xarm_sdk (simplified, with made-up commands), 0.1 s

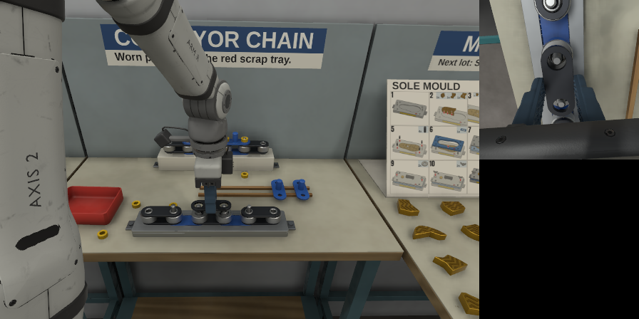R 423 -130 68, 0 0 -100, 100 3 0, 31. Camera -73 -183 457, 87 -1 -50, 0 -100 2
arm.set_servo_cartesian([423.0, -130.4, 68.5, 179.9, 0.2, 91.5])
arm.set_gripper_position(241)

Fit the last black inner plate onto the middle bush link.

arm.set_servo_cartesian([423.1, -130.4, 56.3, 179.9, 0.2, 91.5])
arm.set_gripper_position(218)
